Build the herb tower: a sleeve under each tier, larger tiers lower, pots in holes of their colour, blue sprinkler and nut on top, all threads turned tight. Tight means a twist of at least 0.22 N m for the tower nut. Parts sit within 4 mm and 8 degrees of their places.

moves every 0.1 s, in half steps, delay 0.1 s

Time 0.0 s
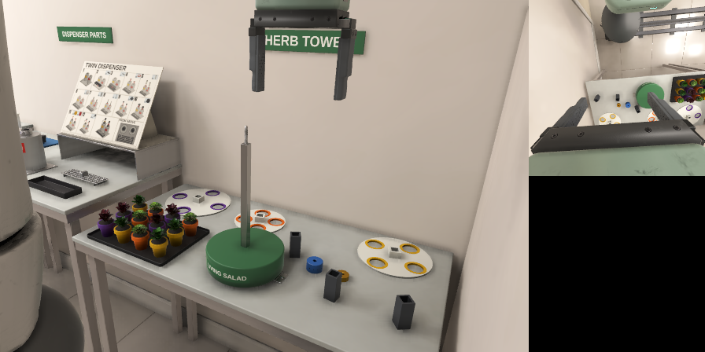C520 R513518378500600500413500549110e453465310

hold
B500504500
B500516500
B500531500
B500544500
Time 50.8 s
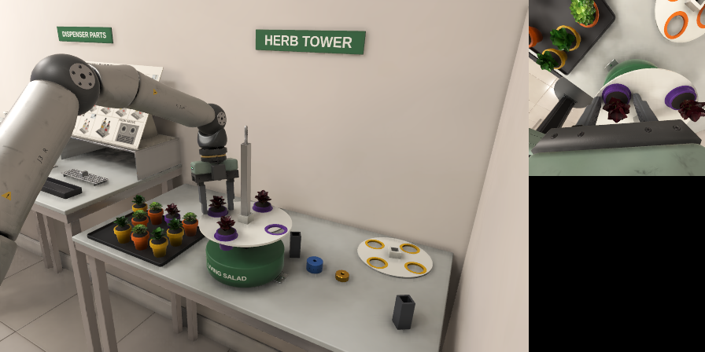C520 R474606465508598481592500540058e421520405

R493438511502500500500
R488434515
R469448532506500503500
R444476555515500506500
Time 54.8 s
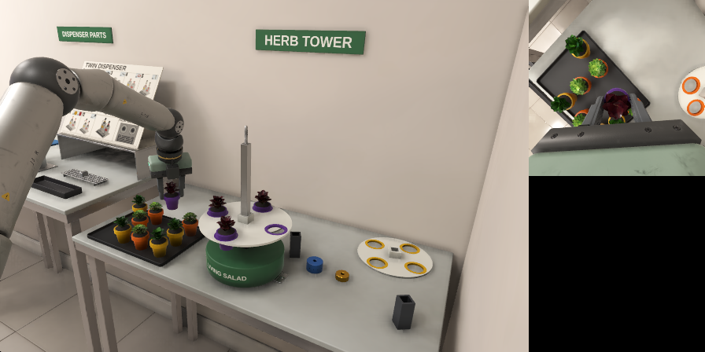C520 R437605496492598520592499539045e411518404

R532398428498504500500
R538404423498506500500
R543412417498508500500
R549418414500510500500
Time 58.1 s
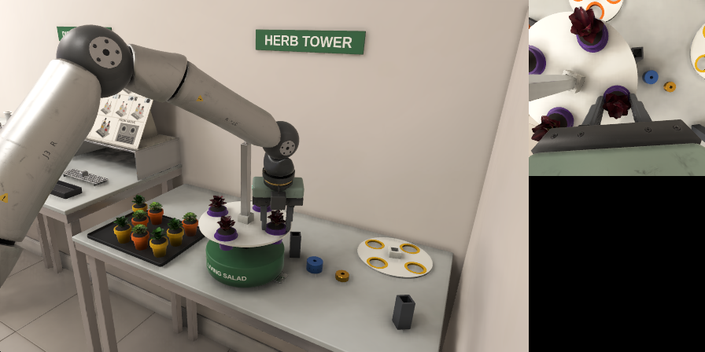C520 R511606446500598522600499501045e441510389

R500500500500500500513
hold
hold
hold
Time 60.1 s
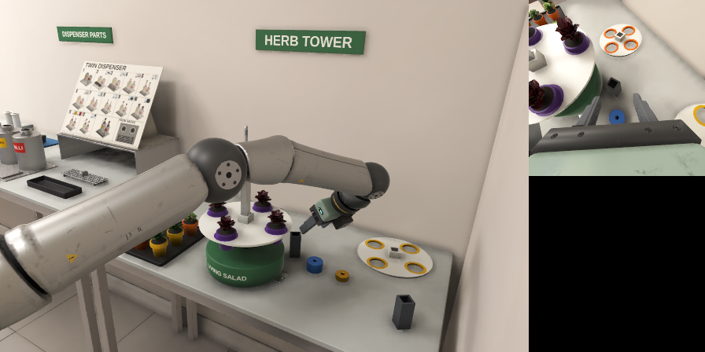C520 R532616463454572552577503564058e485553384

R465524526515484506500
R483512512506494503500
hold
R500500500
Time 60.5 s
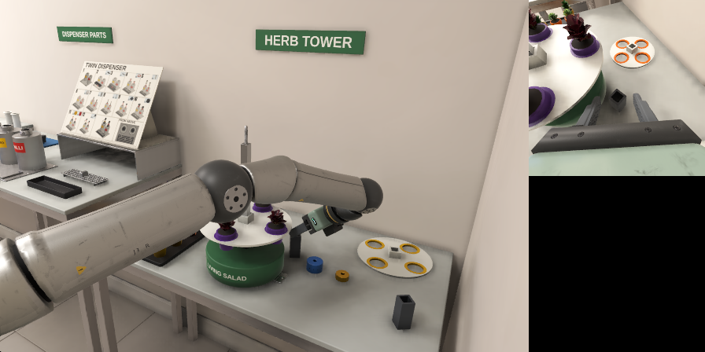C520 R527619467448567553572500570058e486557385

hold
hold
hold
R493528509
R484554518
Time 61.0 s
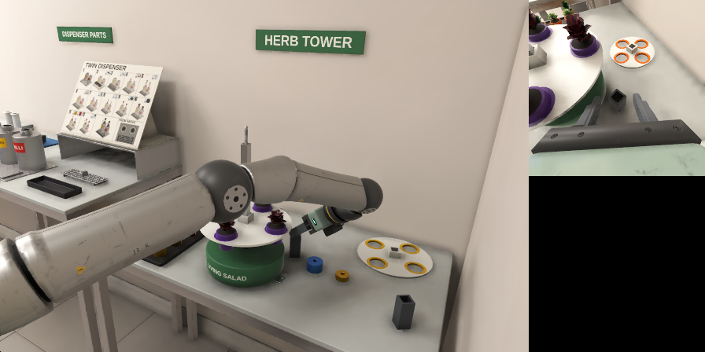C520 R527619467449567553572500569058e485558386

R482562520
R486552516
R491532509
hold
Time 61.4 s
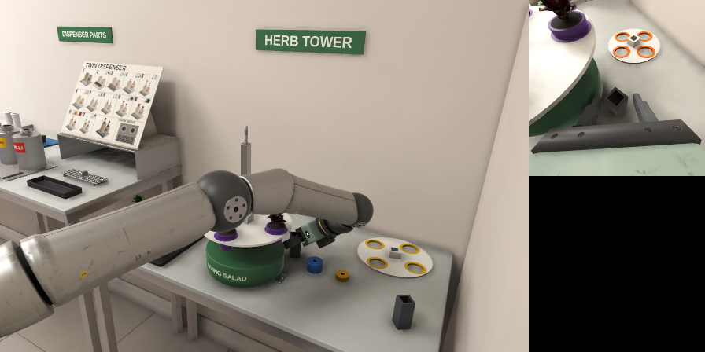C520 R524630470448567553572500569058e485563388

hold
R500500500500500500460
R500500500500500500460
R500500500500500500461
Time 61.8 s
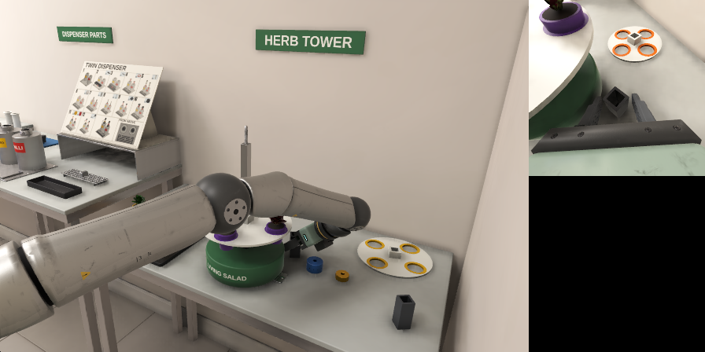C520 R523632471448567553572500569039e485564388

hold
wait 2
R504478498
R509454489e496472498
R524438465500504500500
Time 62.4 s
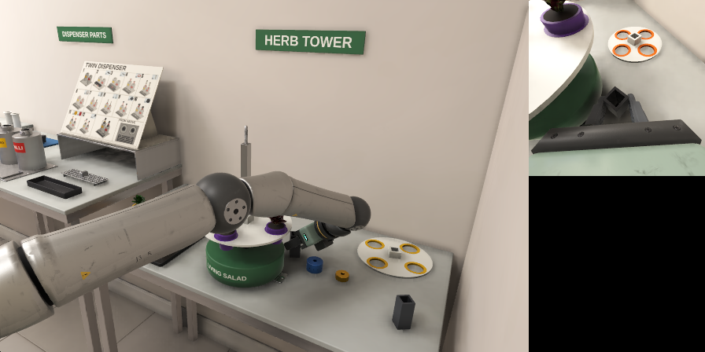C520 R524629470448567553572500569039e485561388

R538436443500508500500
R544426427500514500500
R536416426500518500500
R519402436500518500500
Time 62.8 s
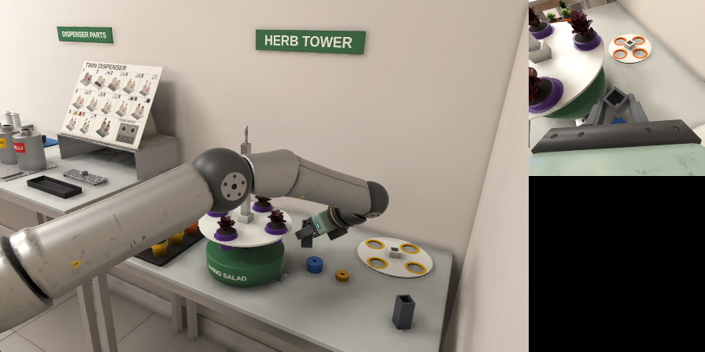C520 R532613458453567558577500563039e485543379

R502396447500518500500
R486390461500518500500
R473388475500516500500
R460390488498514500500
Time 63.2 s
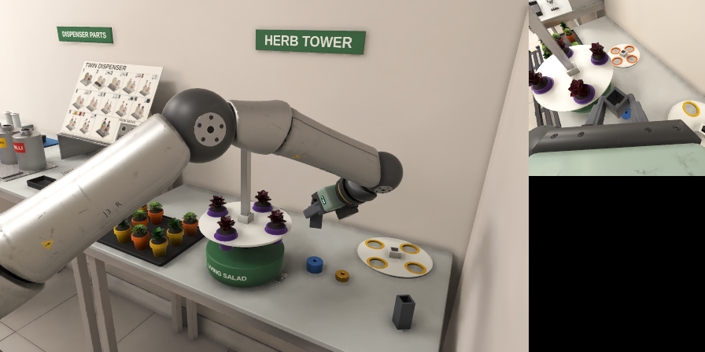C520 R532590447462567564586499552039e475520371

R453390497498516500500
R448392504500516500500
R443396510500514500500
R439400515500514502500
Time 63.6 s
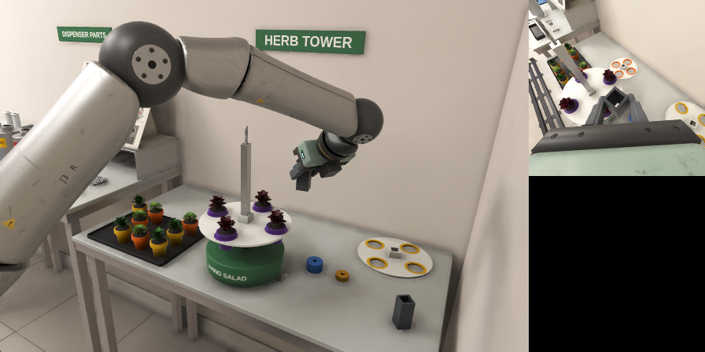C520 R521566447470567568591500541039e459503365

R436402521500514502500
R430406526500514500500
R427410530500512500500
R425422530500508500500
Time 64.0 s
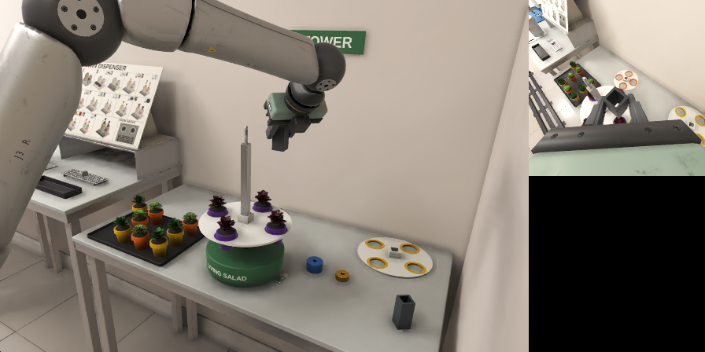C520 R508548451476567570595500532039e447495361

R431440532500506500500
R445470526
R464498518
R485508510
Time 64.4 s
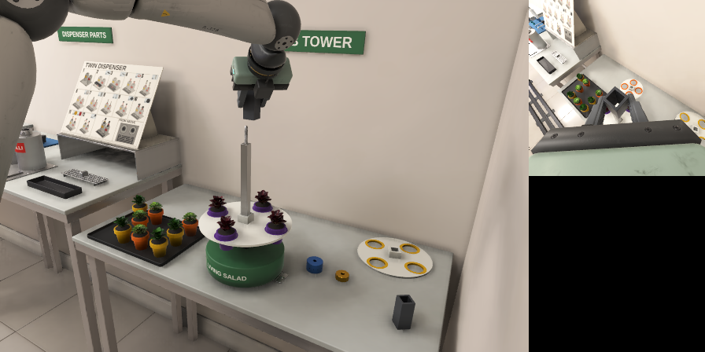C520 R493535457480567572596500527039e435489357

hold
hold
hold
hold
R500528500
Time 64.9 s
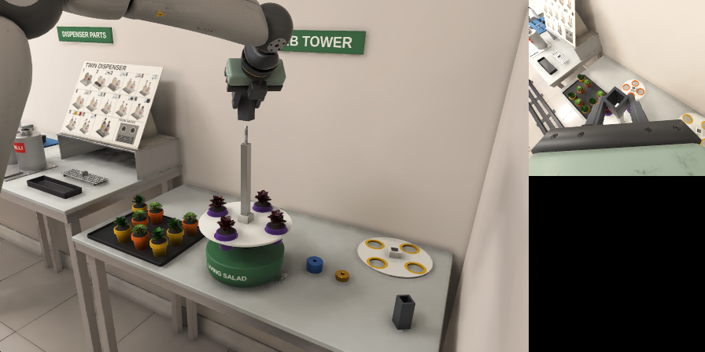C520 R492536458480567572596500527039e435489357

R500556500
R500564500
R500556498
R500542500
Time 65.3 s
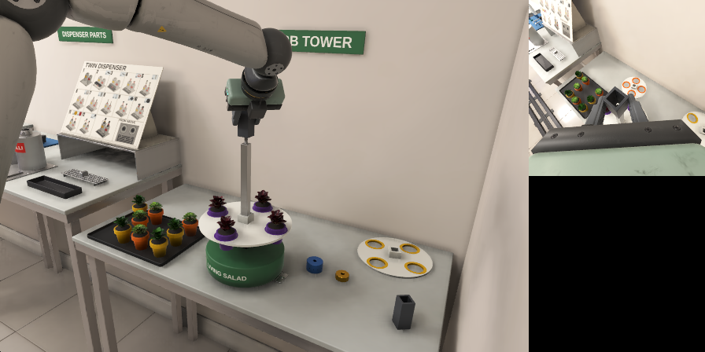C520 R492548458480567572596500527039e436490358

R500528500
R500514500
hold
hold
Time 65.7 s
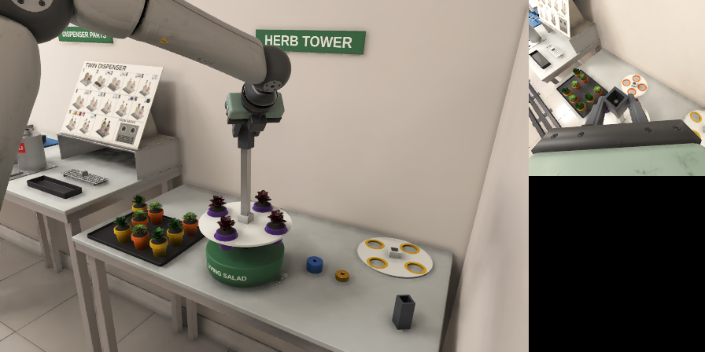C520 R492552458480567572596500527039e437490359

hold
R500528500
R500560500
R500582502
R500590500
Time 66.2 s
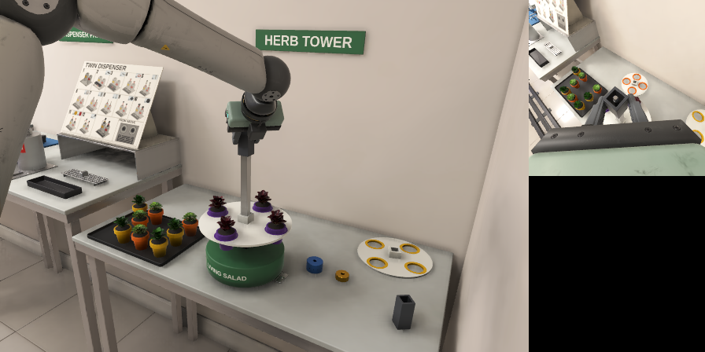C520 R492558458480567571596500527039e438491360

R502594500500500500500
R502594500e523522530
R500594500
R500590500
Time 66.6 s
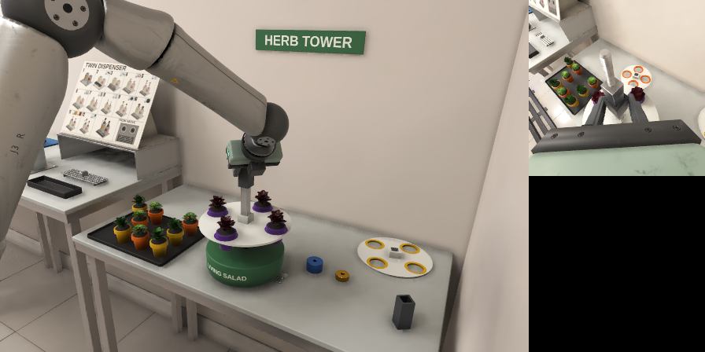C520 R492578458479567572596500528039e443495365

R502568500
R500546500
R500522500
R500508500
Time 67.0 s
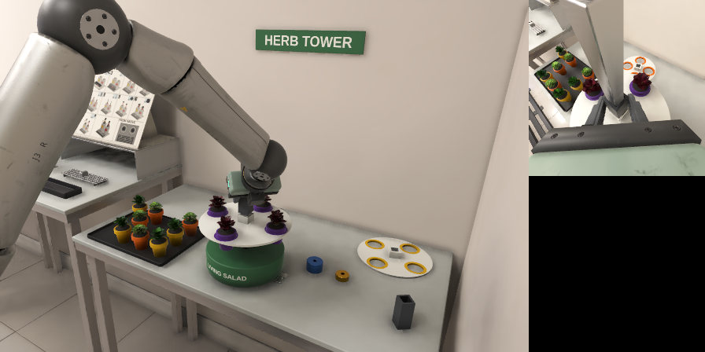C520 R492594458480567572596500527039e449500370

hold
hold
R500500500
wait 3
R500500500500500500512
hold
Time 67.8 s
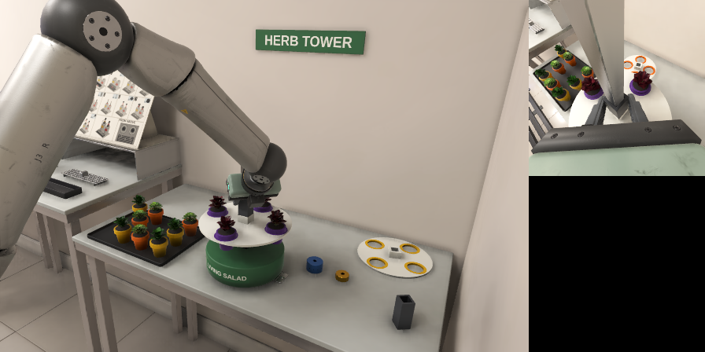C520 R492594458480567572596500527039e449500370

hold
hold
R503494492
R509478469
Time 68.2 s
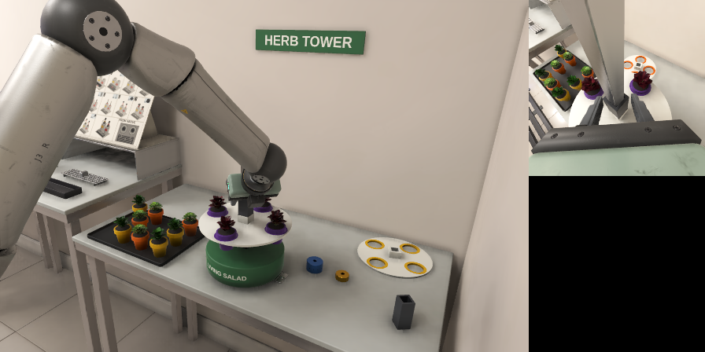C520 R492594457480567572596500528051e449500369

R517462450
R528450447504504496500
R550454462503510494500
R583474487499516492500
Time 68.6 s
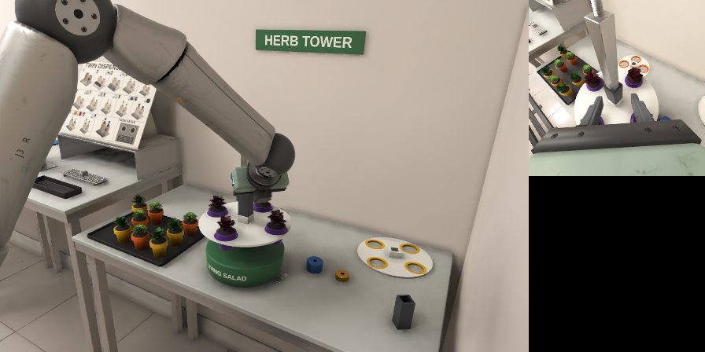C520 R499584447484566574597497524051e446495362

R612500514495526492509
R628522528489542493500
R630534532485554494500
R631544534489558495500
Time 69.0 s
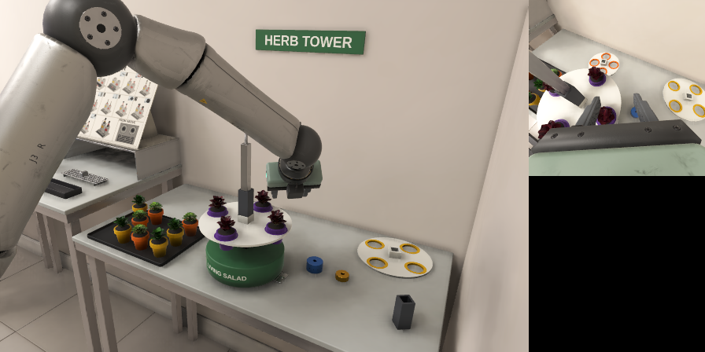C520 R522587451504571571600493501060e451500367

R630548532495560492500
R630550530501560492500
R626552530509556489500
R626556528515554488500
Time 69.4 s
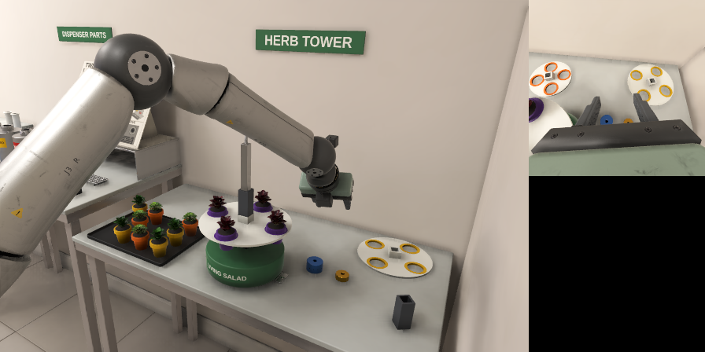C520 R550597458536571560591489459060e458512381

R613554524519550488500
R589546520519538488500
R568536515519528488500e552554494
R551528508515522492500e538546498
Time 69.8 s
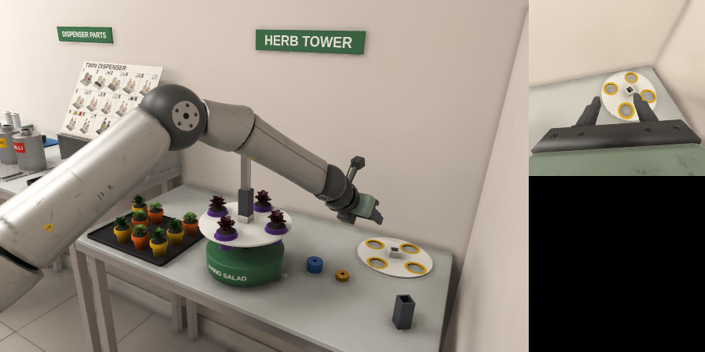C520 R573608463562558553570490430060e470532389

R541528506511518495500e509548525
R537526508513514494500e486560554
R540530512515514492500
R550538513517516490500
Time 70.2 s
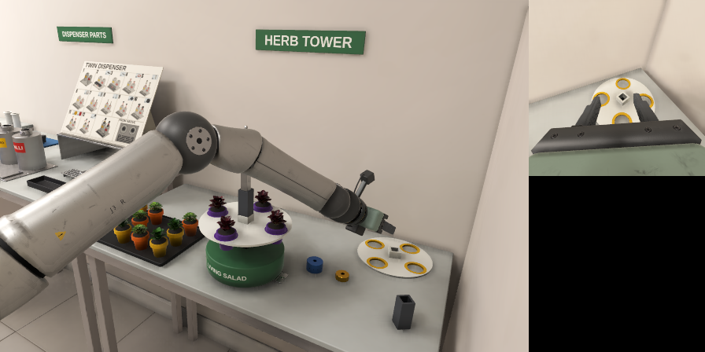C520 R582615465570551551561495421060e470544397

R552548516519514490500
R542554515515508492500
R525546511509504493500
R512526503
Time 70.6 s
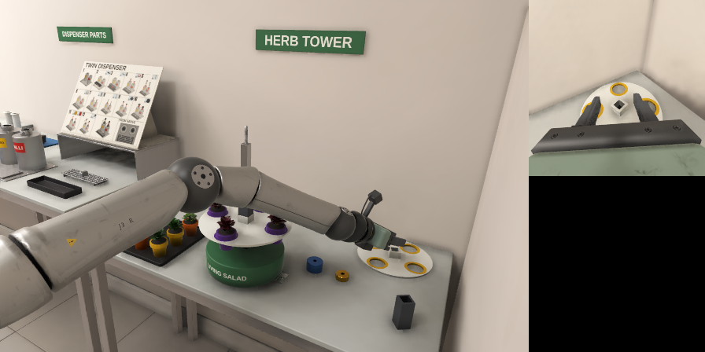C520 R590624468576542550556500417060e471562402

hold
hold
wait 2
R502500500
hold
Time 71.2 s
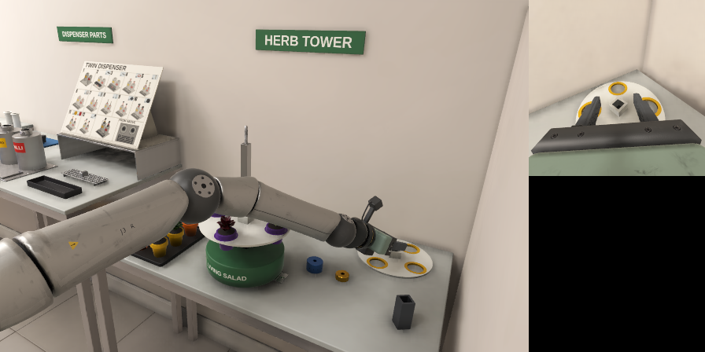C520 R591626468576540550555500417060e471567403

hold
R509520507
R519538512
R523548512500502502500
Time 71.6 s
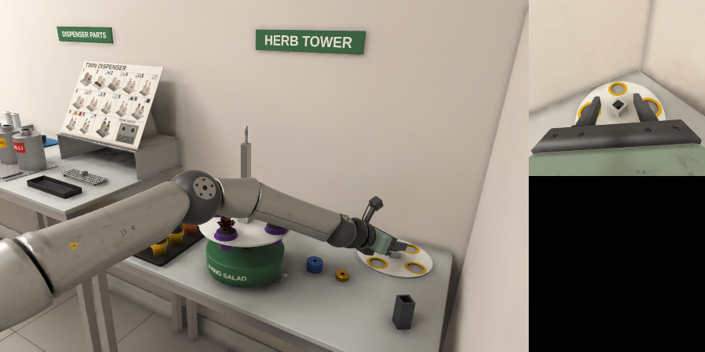C520 R593629469576540550555500417060e474573401

R517536512
R513520507
hold
R500498500
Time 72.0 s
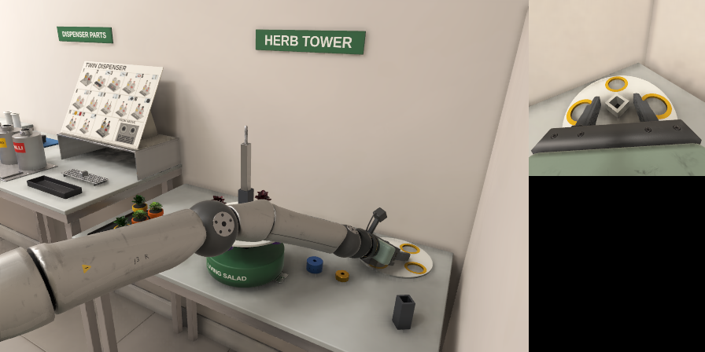C520 R596636471577541550554500416060e480580396

R498500500500500500460
R500500500500500500460
R500500500500500500460
R500500498500500500490
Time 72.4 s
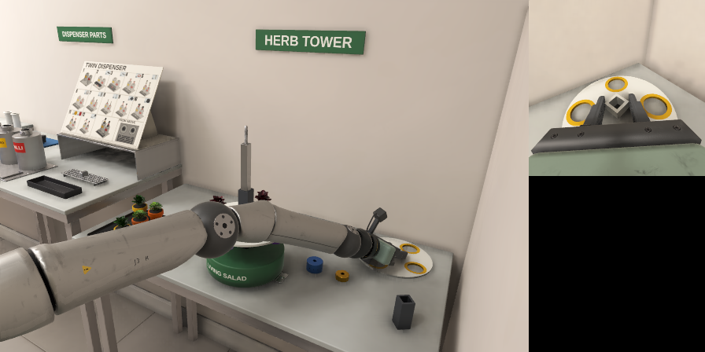C520 R596636471577541550554500416042e480580396

R500500500500500500490
R500500500500500500490
hold
hold
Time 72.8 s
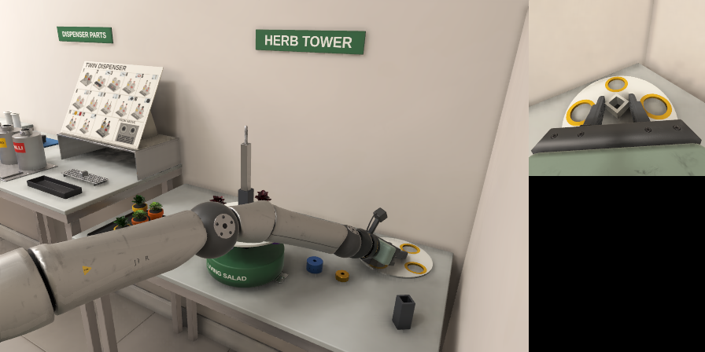C520 R596636471577541550554500416042e479580396

hold
hold
R498468500
R494434501500498500500
R476400503500492500500
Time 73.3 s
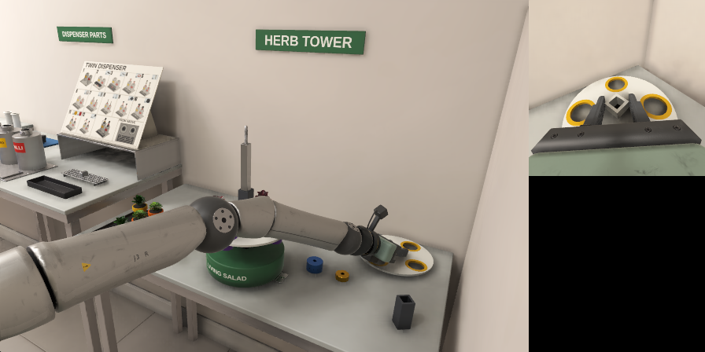C520 R596631471577541550554500416042e479578396

R458386503500486500500
R444378502498478500500
R436382501498472500500e467368477
R430386500500468500500e466380469
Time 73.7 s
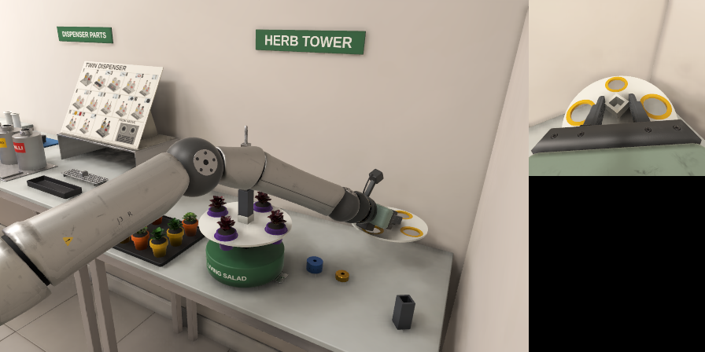C520 R585603471568541561567500426042e471545396

R422388501500466500500e468390463
R421392499500466502500e467400457
R417394497500464502500e465410456
R413396496500464500500
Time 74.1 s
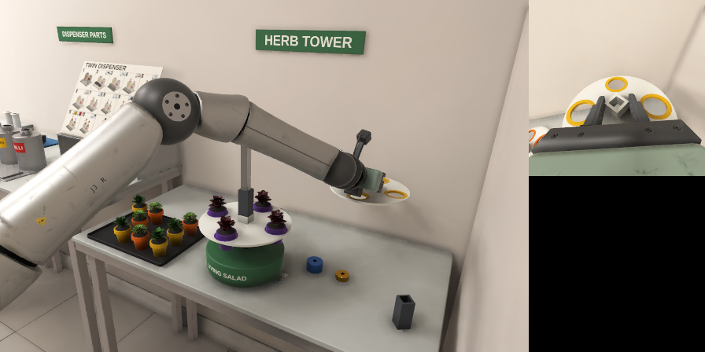C520 R567580471550541576584500445042e463522387

R409398494500466500500
R405402492500466500500
R402406491500464500500
R398410489500464500500
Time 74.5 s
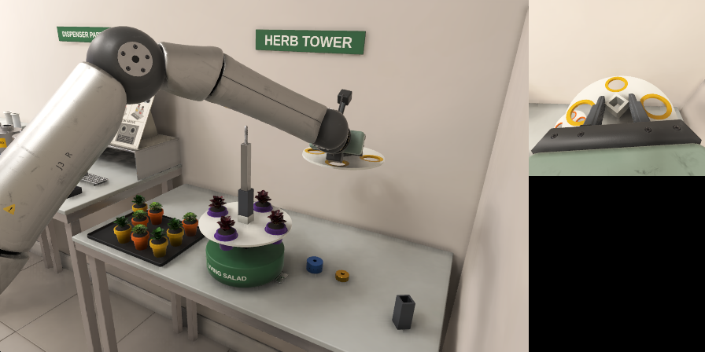C520 R546558469529540587595500469042e453507377

R396412487500464500500
R390416486500462500500
R387424482500462500500
R381434479500460500500
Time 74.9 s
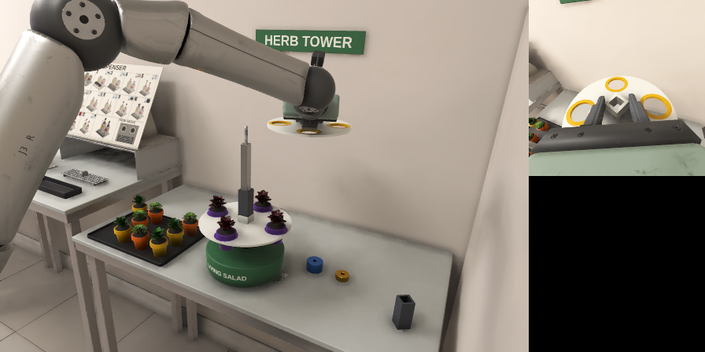C520 R526542466508540591600500492042e446498370

R377444477500458500500
R379470475498462500500
R388496474498468500500
R424524482500478500500
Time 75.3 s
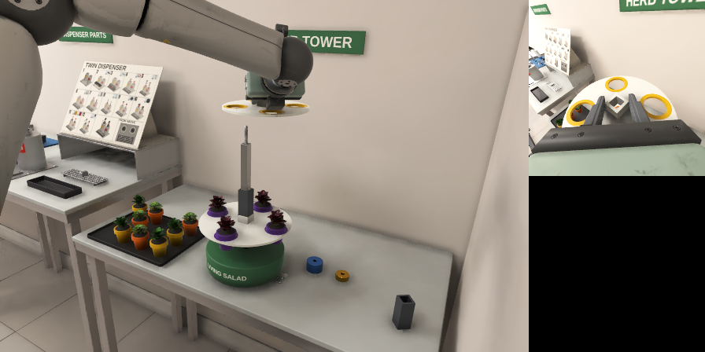C520 R499533460482541589598500520042e437491360

R463542492e490498501
R488532497500496502500
hold
R502500500
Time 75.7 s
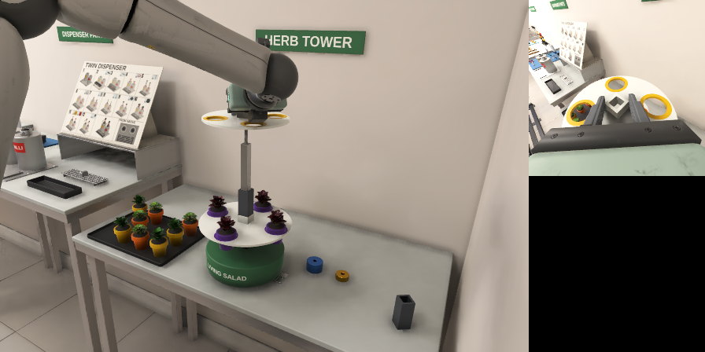C520 R491539458475541588596500527042e434490358

hold
hold
hold
R500528500
R500556500
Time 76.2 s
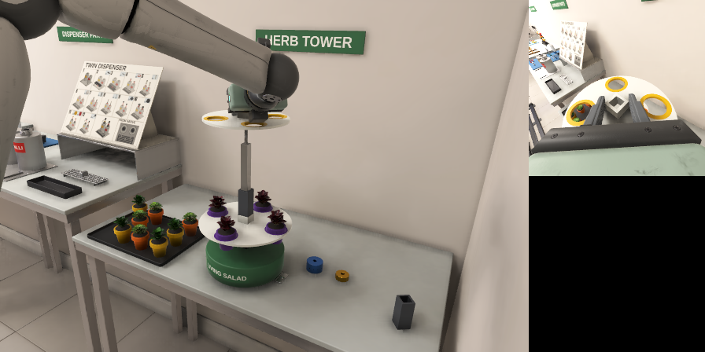C520 R492540458475541588596500527042e434490359

R500564502
R500554500
R500542500
R500526500
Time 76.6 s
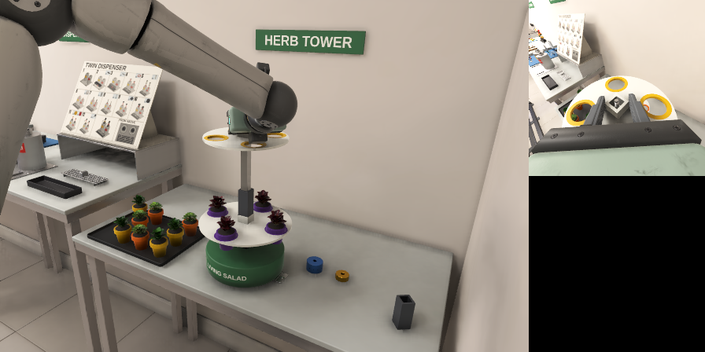C520 R492553458475541588596500527042e437492362

R500512498
R500504500
R500500500
hold
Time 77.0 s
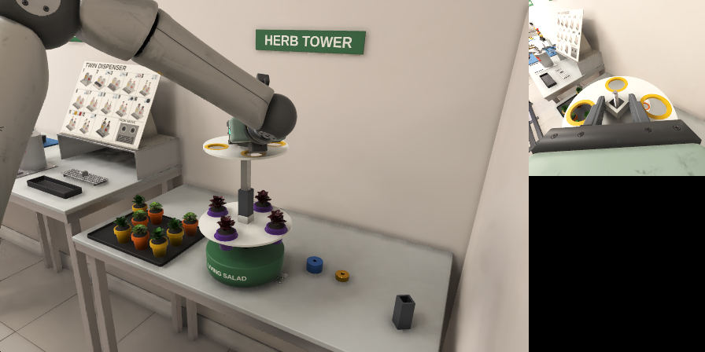C520 R492555458475541588596500527042e438492362

R500502500
R500522500
R500548500
R500568500
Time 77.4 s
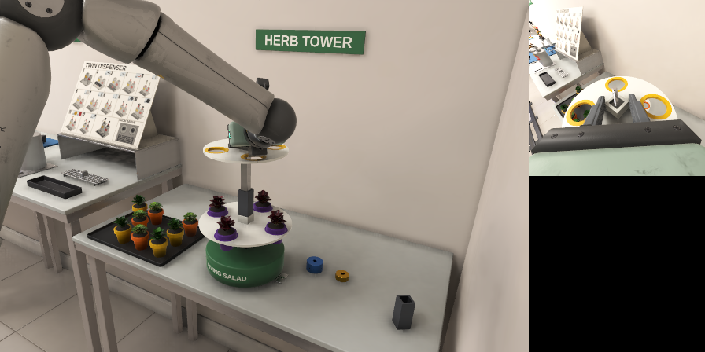C520 R492561458475541588596500527042e439493364

R500576500
R500576500
R500570500
R500554500
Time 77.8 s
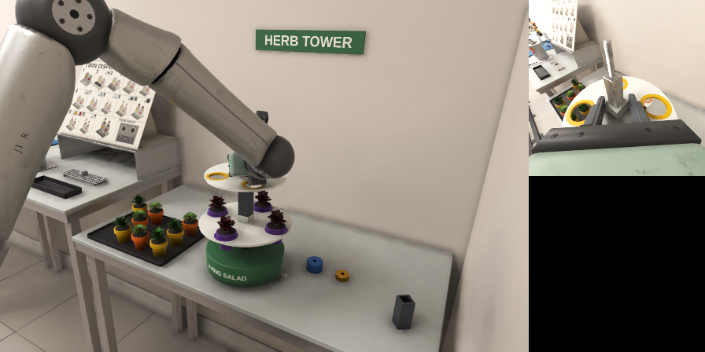C520 R492577458475541588596500527042e445498370

R500536500
R500516500
hold
hold
